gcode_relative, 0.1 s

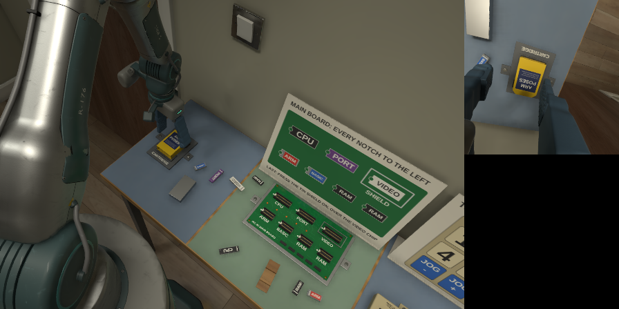R 478 218 87, -3 7 -100, 5 100 7, 76. Camera 62 -248 868, 49 27 -83, 56 -82 7

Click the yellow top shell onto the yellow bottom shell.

G91 G1 X-4.8 Y-3.3 Z3.5 A0.8 B-3.9 C0.1 S79.7
